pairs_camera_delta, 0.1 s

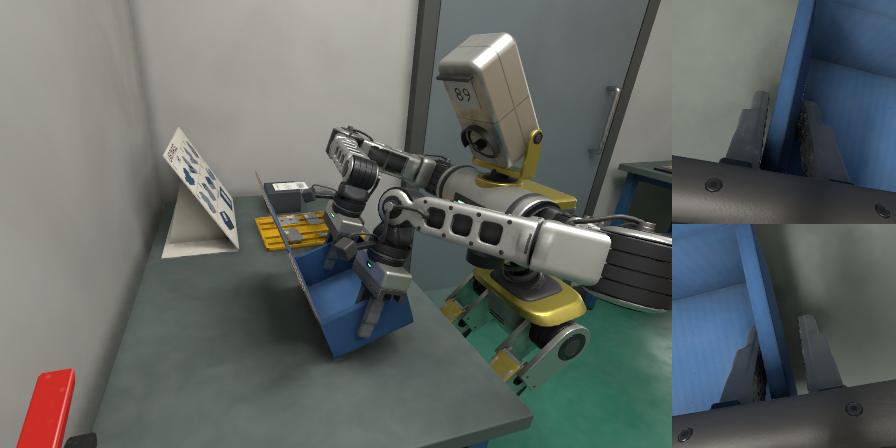R -19 80 833, -33 88 35, -26 -44 86, 24. L 43 168 632, -29 93 23, -30 -32 90, 24. Base. Camera 1269, 3 -92 -39

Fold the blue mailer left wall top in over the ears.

R: position x=+8 y=-37 z=-11 rotation rx=-1.1 ry=+4.1 rz=-8.5 grip=-1 | L: position x=+8 y=-37 z=-15 rotation rx=+6.1 ry=+3.9 rz=-6.2 grip=-6 | base forward=+0 left=+0 turn_left=+0.0
